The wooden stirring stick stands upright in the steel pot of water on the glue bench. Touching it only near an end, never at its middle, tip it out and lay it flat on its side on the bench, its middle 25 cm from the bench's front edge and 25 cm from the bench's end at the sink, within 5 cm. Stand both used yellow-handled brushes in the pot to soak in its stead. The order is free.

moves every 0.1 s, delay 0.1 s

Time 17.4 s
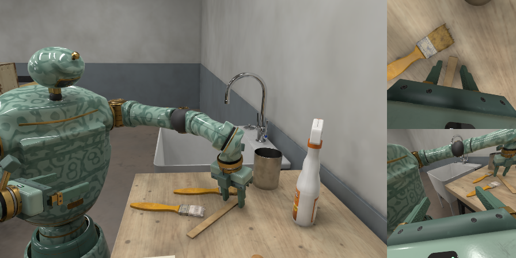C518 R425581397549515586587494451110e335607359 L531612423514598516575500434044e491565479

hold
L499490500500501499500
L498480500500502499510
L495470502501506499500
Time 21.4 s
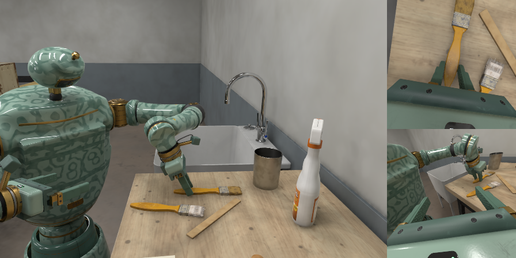C518 R425581397549515586587494451110e335607359 L499610438541591502504500400031e500565505

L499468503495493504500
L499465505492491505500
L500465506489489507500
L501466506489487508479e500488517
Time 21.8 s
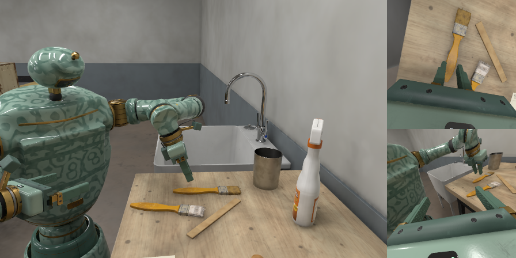C518 R425581397549515586587494451110e335607359 L498596439535594497515491402021e500556510

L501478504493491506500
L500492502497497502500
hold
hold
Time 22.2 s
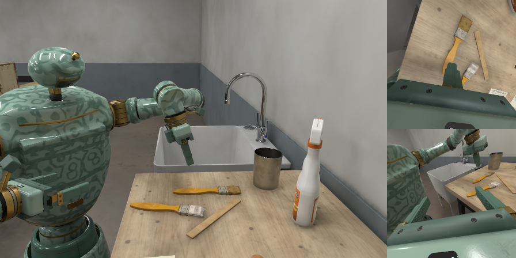C518 R425581397549515586587494451110e335607359 L499589440530595491526483405000e500555513

L496503499502502498521
L493507498505505497540
L490511496507507495535
L489514495508509494517
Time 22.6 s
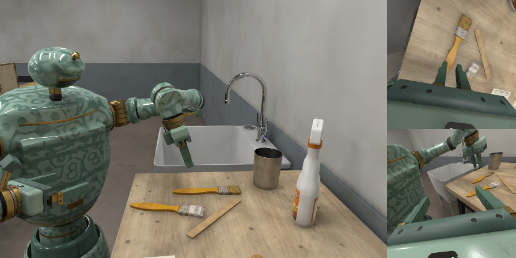C518 R425581397549515586587494451110e335607359 L497591440532595494521487403041e500554509

L490515496509509494500
L492515497508508495500
L494511498506506496500
L497507499504504497500
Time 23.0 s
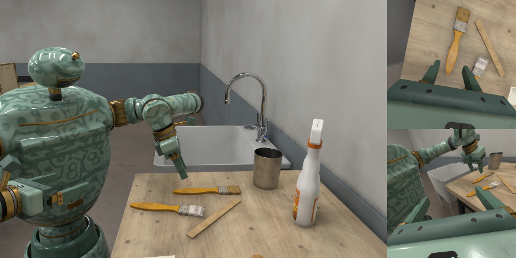C518 R425581397549515586587494451110e335607359 L493598438539592501508498400054e499555503

L499503500
hold
hold
hold
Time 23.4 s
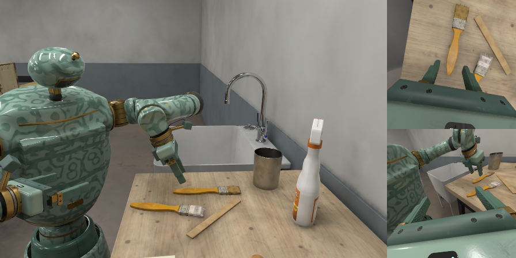C518 R425581397549515586587494451110e335607359 L493599438541591502506500400054e499555502

L503509500
L508520500
L511527500
L511526500
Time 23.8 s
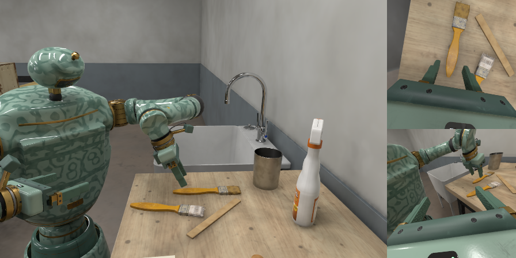C518 R425581397549515586587494451110e335607359 L495605437541591503506500400054e500561503

L508519501
L504511501
L501505500
hold
